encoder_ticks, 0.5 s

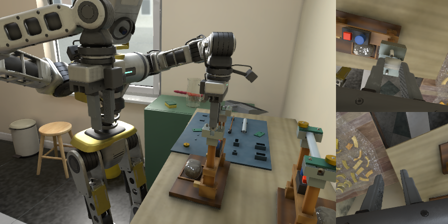R joints 139 61 -117 98 -65 104 -157, 403 -329 342, 0 0 -100, -20 98 0, 29. L joints 107 -3 -94 50 -74 97 72, 516 -36 279, 0 0 -100, 30 -95 0, 26. Torso joints 465. Base. Camera 790 -615 532, -57 75 -34, 79 61 2
3627,2736,719,3161,1303,3226,262,29,3270,2010,980,2622,1211,3152,2864,26,465,0,0,2048

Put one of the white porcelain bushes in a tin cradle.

3627,2736,719,3161,1303,3226,262,29,3257,2014,975,2636,1206,3139,2872,23,465,0,0,2048
